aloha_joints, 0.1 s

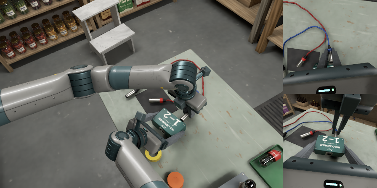R joints 73 4 -103 98 -164 77 94, 668 148 26, 77 22 -60, 27 -96 0, 110. L joints 64 18 -57 72 -131 98 58, 760 148 30, 17 4 -98, 27 -96 0, 17. Torso joints 701. Camera 474 -191 770, 19 56 -81, 88 -46 -12
[1.114, 0.311, -0.998, 1.263, -2.279, 1.704, 1.008, 0.13, 1.269, 0.072, -1.802, 1.705, -2.865, 1.337, 1.649, 0.86, 0.701]

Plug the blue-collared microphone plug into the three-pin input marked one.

[1.094, 0.329, -0.991, 1.320, -2.279, 1.705, 1.036, 0.00, 1.269, 0.072, -1.803, 1.705, -2.864, 1.336, 1.649, 0.78, 0.701]
